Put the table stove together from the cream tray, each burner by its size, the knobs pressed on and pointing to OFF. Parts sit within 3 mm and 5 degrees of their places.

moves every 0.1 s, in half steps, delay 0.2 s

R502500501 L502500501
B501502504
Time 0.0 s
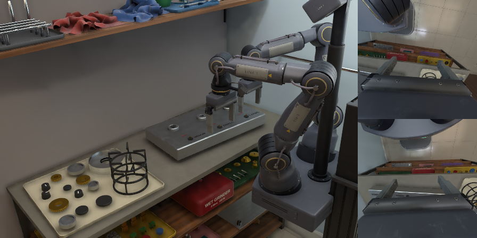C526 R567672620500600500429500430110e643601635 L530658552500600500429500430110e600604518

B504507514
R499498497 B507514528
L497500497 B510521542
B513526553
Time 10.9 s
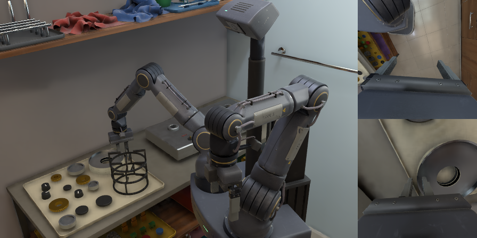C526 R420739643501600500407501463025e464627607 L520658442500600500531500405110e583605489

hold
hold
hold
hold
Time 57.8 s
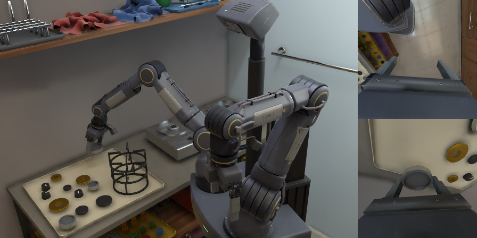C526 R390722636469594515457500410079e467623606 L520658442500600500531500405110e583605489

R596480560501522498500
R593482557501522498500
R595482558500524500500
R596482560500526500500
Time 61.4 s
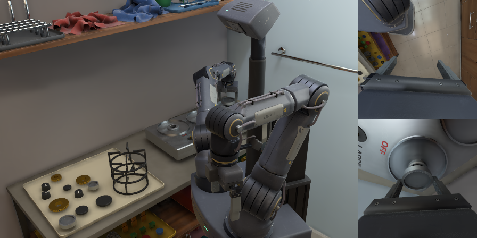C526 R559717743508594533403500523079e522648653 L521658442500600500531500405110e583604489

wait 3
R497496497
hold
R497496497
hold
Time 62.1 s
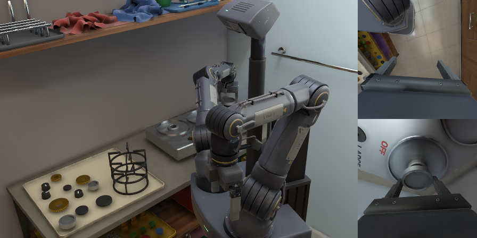C526 R559717742508594533403500523079e522649653 L521658442500600500531500405110e583604489

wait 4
R498496495
R494498493
R494498493
R498500495
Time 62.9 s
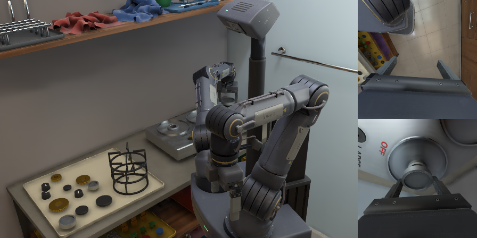C526 R559717742508594533403500523079e521648652 L521658442500600500531500405110e583604489

R499502497
R499506497
R499508497
R499508497
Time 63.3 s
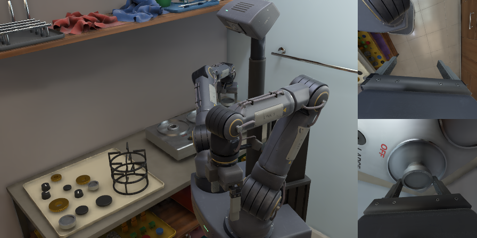C526 R558718742508594533403500523079e521648652 L521658442500600500531500405110e583604489

R499508497
R501508498
R501508498
R499508497
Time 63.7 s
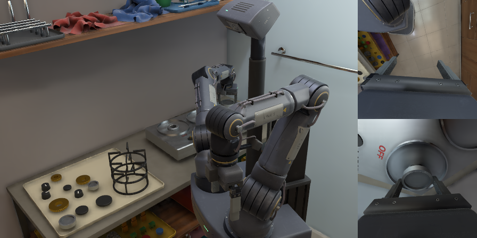C526 R558720741508594533403500523079e520648653 L521658442500600500531500405110e583604489

R499504497
hold
hold
R499498497500500500512
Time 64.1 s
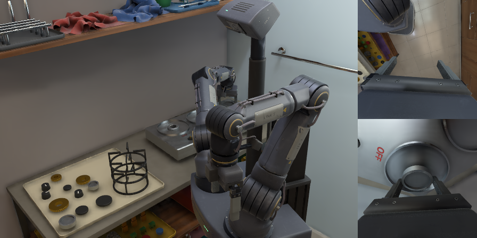C526 R558722742508594533403500523079e521649653 L521658442500600500531500405110e583604489

hold
R499496497
hold
hold
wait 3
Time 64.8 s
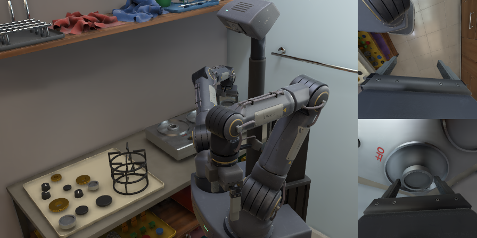C526 R558722741508594533403500523091e521649653 L521658442500600500531500405110e583604489

hold
R501478498500500500465
R496460499
R484450498
R467454495500498500500
R440458489497496501500
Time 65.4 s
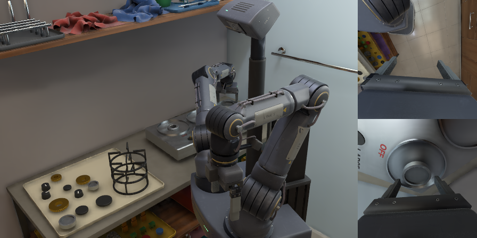C526 R557717741508594533403500523091e521647652 L521658442500600500531500405110e583604489

R414466483497492501500
R400474475497488501500
R394480468496488500500
R395486462496488500500
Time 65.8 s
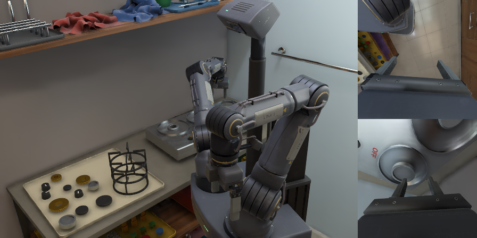C526 R543709739506594533402500518056e514641649 L521658442500600500531500405110e583605489

R397492456496486500500
R400494449496484500500
R400494444496484500500
R403494441494484500500
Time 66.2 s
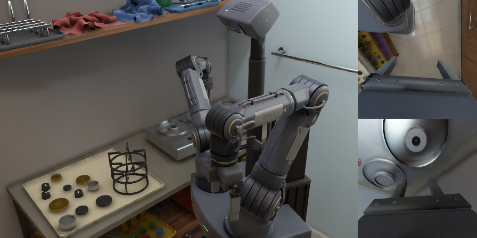C526 R520707731502595530400500508056e503631640 L521658442500600500531500405110e583605489

R404496438494484500500
R410498434494482500500
R410498429493482501500
R411498427493482501500
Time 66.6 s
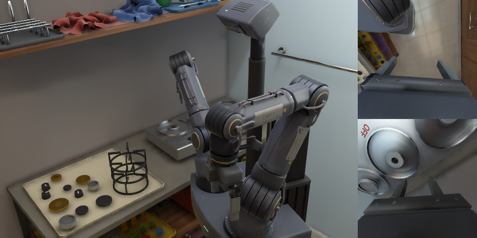C526 R499706718499596526400501496056e496623630 L521658442500600500531500405110e583605489

R413500426494482500500
R418502426494482498500
R415502422494480500500
R419504422494480500500
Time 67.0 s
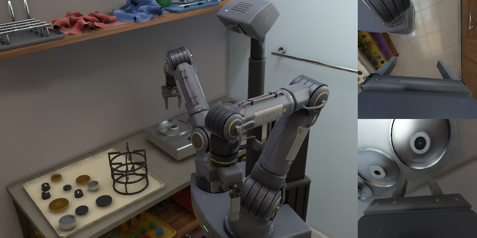C526 R479706702496598522402500482056e494616621 L521658442500600500531500405110e583605489

R422504421494482498500
R423504419494482498500
R424506415494480500500
R426508416494480500500
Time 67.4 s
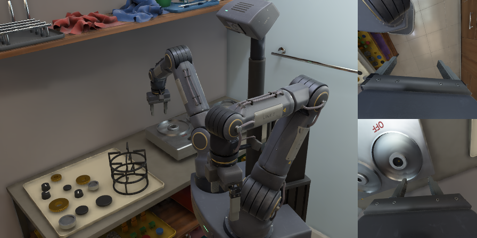C526 R461707685495598517405501468056e494612614 L521658442500600500531500405110e583605489

R428506417494482498500
R427508413494482498500
R429510413494480498500
R433510415494482498500
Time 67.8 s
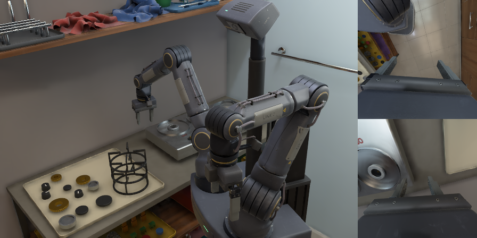C526 R445709667494599512411500454056e493610610 L521658442500600500531500405110e583605489

R430510411494482498500
R434510413495482496500
R433512410495482496500
R435512409494484498500
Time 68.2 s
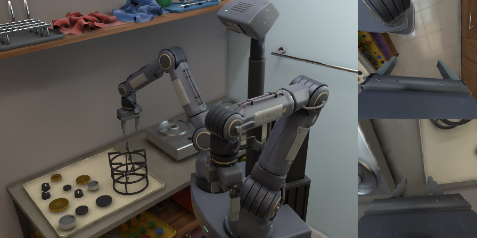C526 R429712648495600507418500442056e488610607 L521658442500600500531500405110e583605489

R437512410496484499500
R438512413497484497500
R437514410497486497500
R440516409496486499500
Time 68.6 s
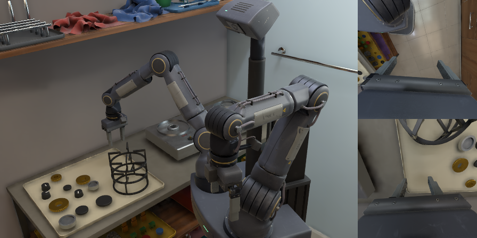C526 R415715628497600504427500432056e480613604 L520658442500600500531500405110e583605489

R442516410496486499500
R443518410496488499500
R446520409496490499500
R456520417498492499500
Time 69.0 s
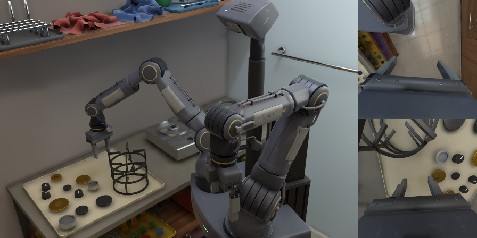C526 R401718608499600501434500425056e469618598 L520658442500600500531500405110e583605489

R465522427500494500500
R479526444
R492530456
R507534473
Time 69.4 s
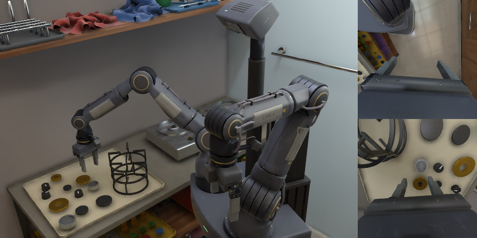C526 R392724591500600500438500421056e460624591 L520658442500600500531500405110e583605489

R514536486
R516530498
R514522503
R509512504
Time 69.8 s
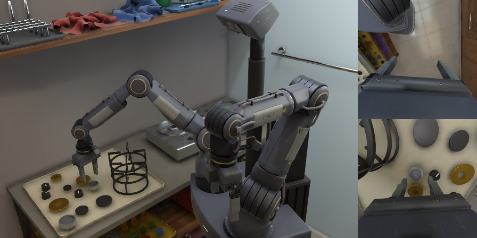C526 R393731586500600500438500421056e457627588 L520658442500600500531500405110e583605489

hold
R501498498
hold
hold
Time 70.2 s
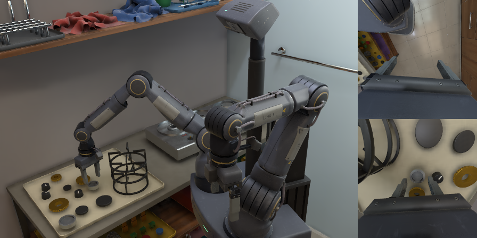C526 R394734587500600500438500421056e456627588 L520658442500600500531500405110e583605489

hold
R504498501
hold
R504498501
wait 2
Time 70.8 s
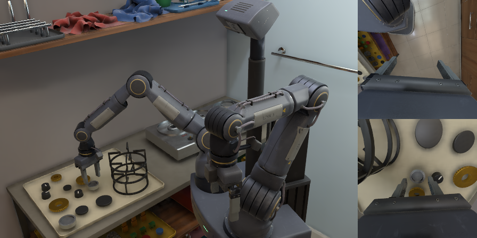C526 R394734587500600500438500421056e457627588 L520658442500600500531500405110e583605489

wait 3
R500510500
R500522500
R500534500
R502536501
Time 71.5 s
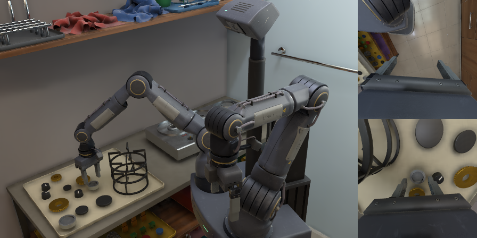C526 R394736587500600500438500421056e456627588 L520658442500600500531500405110e583605489

R503526499
R502512501
R502504501
hold
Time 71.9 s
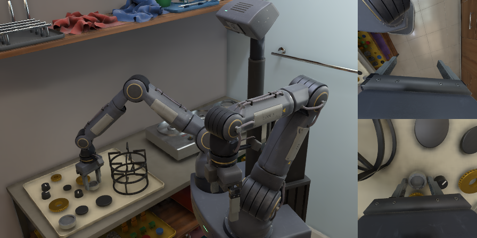C526 R394742586500600500438500421056e453631588 L520658442500600500531500405110e583605489

hold
R503498499500500500481
hold
hold
hold
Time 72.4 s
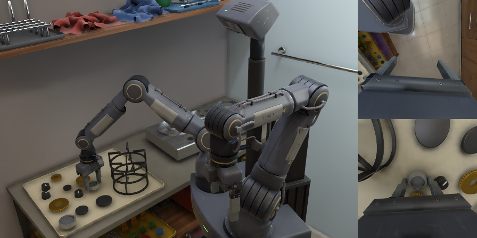C526 R394743587500600500438500421055e453632588 L520658442500600500531500405110e583605489

hold
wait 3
R496482499
R489466500
R483460504
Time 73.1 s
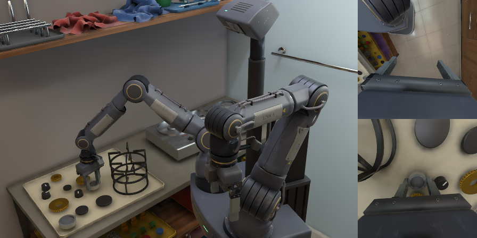C526 R394742587500600500438500421047e453632588 L520658442500600500531500405110e583605489

R484462513
R493464534
R510466556
R528468576
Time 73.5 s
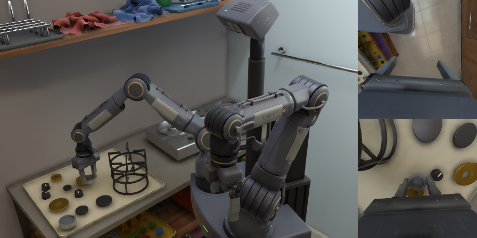C526 R391734589500600500438500421047e454630588 L520658442500600500531500405110e583605489

R542470588500502500500
R550472596500506500500
R552476594500512500500
R556478592500514500500
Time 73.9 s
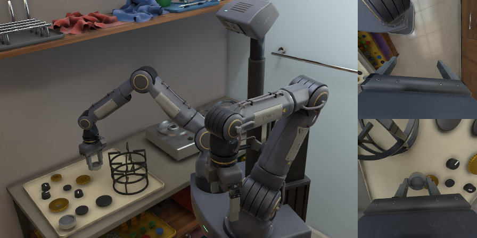C526 R397728606500600500437500422047e460625595 L520658442500600500531500405110e583605489

R558478592501514498500
R560478593501516498500
R560480591500516500500
R561480589500518500500
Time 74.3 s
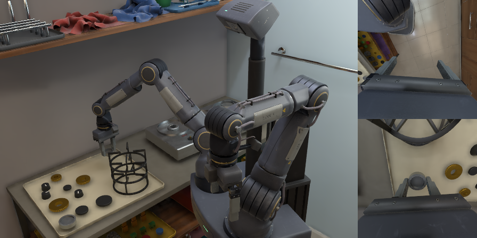C526 R409723627500600500429500429047e469621603 L520658442500600500531500405110e583604489

R563480590500518500500
R565482589500518500500
R564484586500520500500
R568484588502520501500
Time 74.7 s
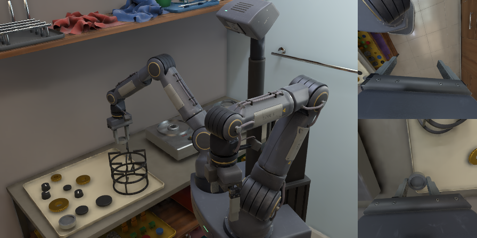C526 R422719647500600500421500439047e476618610 L520658442500600500531500405110e583604489

R568484583502520501500
R574484584501520498500
R572486579500520500500
R576488580500522500500
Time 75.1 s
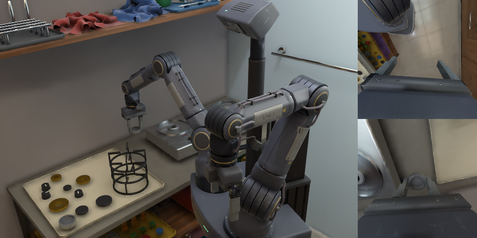C526 R437716666500600500412500452047e481618615 L521658442500600500531500405110e583604489

R577490576500520500500
R581492576503520499500
R585492573502520501500
R585492567500520500500
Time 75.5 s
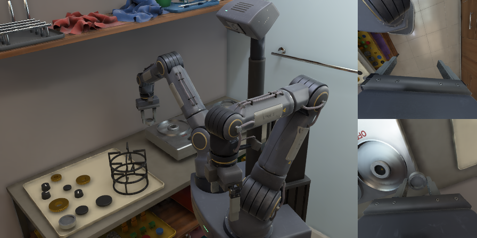C526 R454714683500600500406500466047e485620620 L520658442500600500531500405110e583604489

R589494564500518500500
R591496558500518500500
R594496555500518500500
R596498550503516499500
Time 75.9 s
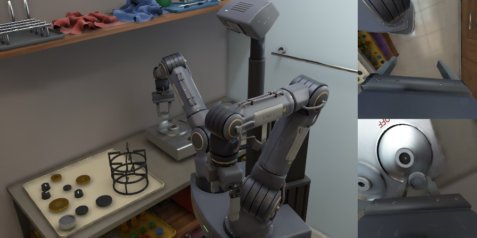C526 R472714698500600500402500481047e488623627 L521658442500600500531500405110e583604489

R598500542503514499500
R602500537500514500500
R598502529500512500500
R594502523500510500500
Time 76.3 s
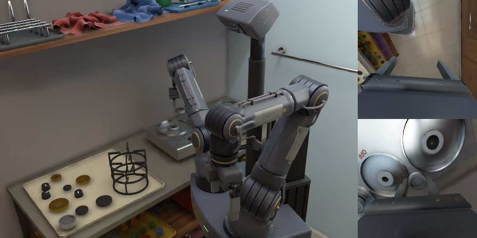C526 R494714709500600500400500493047e493628634 L521658442500600500531500405110e583604489

R580504515500508500500
R567508510
R552510506
R535510503
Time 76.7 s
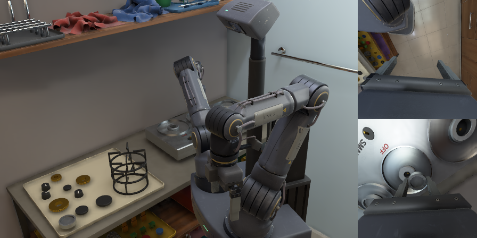C526 R513715714500600500400500500047e500632640 L521658442500600500531500405110e583604489

R521510502
R509508499
hold
hold
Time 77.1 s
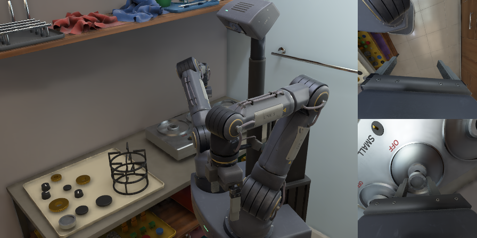C526 R520718715500600500400500500047e503634642 L521658442500600500531500405110e583604489

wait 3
R498496495
hold
R499498497
hold
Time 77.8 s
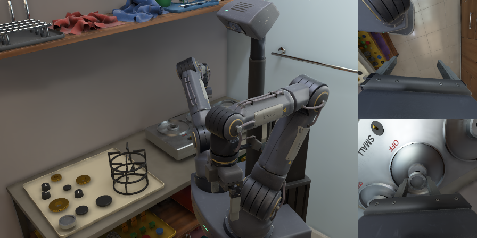C526 R520718715500600500400500500047e503634642 L521658442500600500531500405110e583604489

hold
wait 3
R500498496
R499498491
R501500487
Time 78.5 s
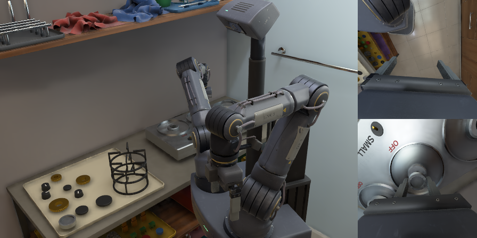C526 R519718715500600500400500500047e503634642 L521658442500600500531500405110e583604489

hold
R500500496
R501504498
R501508498
